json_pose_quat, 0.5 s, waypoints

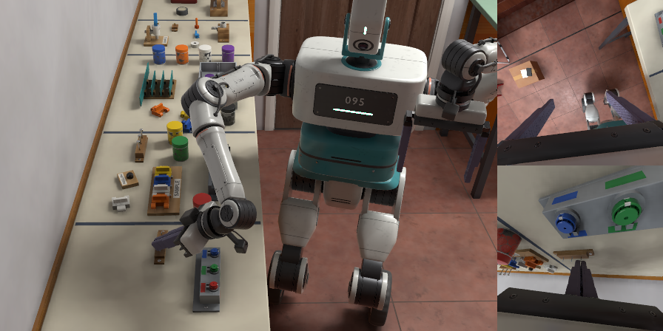R 545 -388 40, -12 -76 -64, 99 -15 0, 2. L 397 190 264, 0 0 -100, 0 -100 0, 128. Base. Camera 1429 26 1008, -77 -18 -61, -24 97 2
{"right": {"position": [0.545, -0.388, 0.040], "rotation": [0.276, 0.686, 0.590, -0.323], "gripper": 0.002}, "left": {"position": [0.397, 0.190, 0.264], "rotation": [0.000, 1.000, 0.001, 0.000], "gripper": 0.128}, "base": [0.000, 0.000, 0.000]}

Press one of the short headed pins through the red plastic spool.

{"right": {"position": [0.553, -0.367, 0.084], "rotation": [0.319, 0.764, 0.495, -0.262], "gripper": 0.000}}
